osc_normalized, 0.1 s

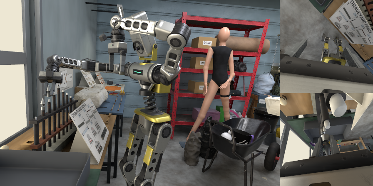R 628 -50 347, 21 54 -82, -93 36 0, 21. L 357 188 505, 0 0 -100, 0 -100 0, 110. Base. Camera 733 967 541, -55 -82 -17, -83 55 7

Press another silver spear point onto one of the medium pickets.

[0.000, 0.000, 0.000, 0.000, 0.000, 0.000, 1.00, 0.000, 0.000, 0.000, 0.000, 0.000, 0.000, -1.00, 0.000, 0.000, 0.000]
